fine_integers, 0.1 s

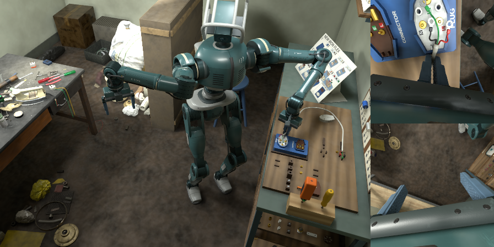R 164 -571 345, 0 0 -100, 0 100 0, 110. L 349 268 65, 1 0 -100, -89 -46 -1, 6. Base. Camera 1252 -659 1253, -68 25 -69, 35 94 0
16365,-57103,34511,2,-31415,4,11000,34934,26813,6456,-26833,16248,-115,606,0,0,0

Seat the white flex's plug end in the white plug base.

16369,-57108,34507,3,-31415,3,11000,34933,26812,7156,-26838,16236,-113,0,-14,0,1
